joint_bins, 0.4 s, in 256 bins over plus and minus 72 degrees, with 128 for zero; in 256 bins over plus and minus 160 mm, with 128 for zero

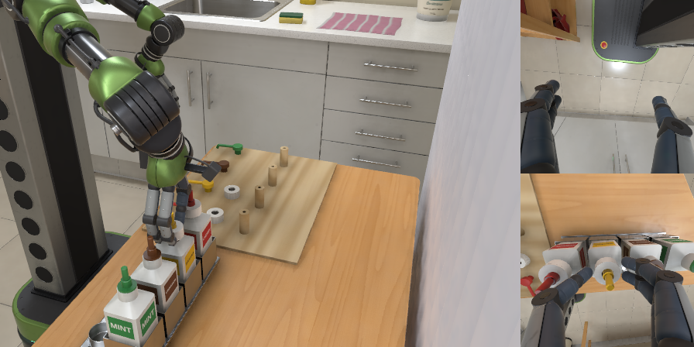R joints 31 27 51 29 -98 54, 534 -442 912, 1 -8 -100, 7 -99 8, 41, tips 0 -30 146, 12 28 147, -12 28 147. L joints 1 -33 96 0 -103 -1, 122 221 820, 0 0 -100, -100 0 0, 126, tips 0 75 145, 12 -74 147, -12 -74 147. Torso joints 825. Base. Camera 871 -1015 1394, -27 82 -50, 95 31 1

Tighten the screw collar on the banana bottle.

121 135 116 86 117 52 82 128 128 128 128 128 128 128 128 128 128 128 128 128 128 128 255 128 128 128 128 128 128 128 128 128 128 128 128 128
